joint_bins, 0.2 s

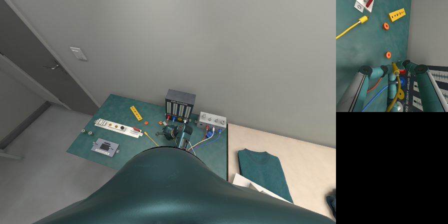R joints 23 0 101 39 -106 0, 473 -7 900, 72 31 -62, 66 -57 48, 4, tips 0 -6 147, 17 10 151, -4 2 147. Torso joints 769. Base. Camera 100 -5 1651, 55 -4 -83, -7 -100 0

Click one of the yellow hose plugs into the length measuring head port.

154 121 132 131 138 120 14 128 128 128 126 127 125 128 129 129 128 128 128 128
